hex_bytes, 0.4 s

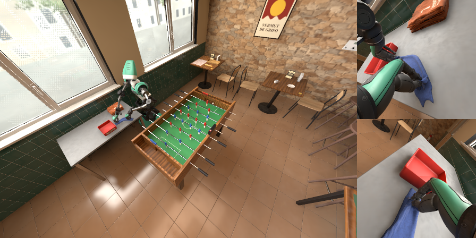R -1070 1404 1248, -3 100 -3, -66 -4 -75, 0, tips 14 39 125, 22 50 126, 6 51 126, -12 47 122, -27 49 109. L -892 1406 1327, -1 100 2, 99 1 -10, 0, tips 16 -41 125, 23 -52 126, 6 -50 126, -12 -47 122, -27 -49 109. Base. Camera 1436, -4 74 67, 100 6 0

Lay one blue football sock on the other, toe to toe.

81F8068497F6807800FFF8008008008008008008008008008008008008008008007DE81B845800800800FFF800800800800800800800800800800800800800800800800800800
